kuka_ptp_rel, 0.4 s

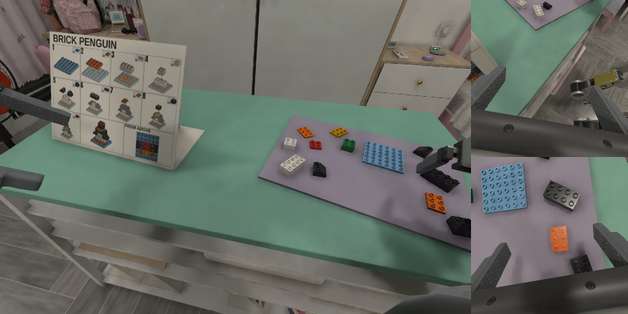R joints -44 38 74 135 -125 99 32, 211 -543 100, 37 -36 -86, -72 -70 -2, 110. L joints 61 41 -32 104 -69 90 -41, 414 99 236, -8 -78 -62, -99 16 -7, 110. Torso joints 330. Base. Camera 117 -34 410, 68 -30 -67, -40 -92 0

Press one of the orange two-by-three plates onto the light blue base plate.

R: PTP_REL {A1 -0.09, A2 0.37, A3 -1.00, A4 -0.54, A5 -1.87, A6 0.91, A7 2.66}
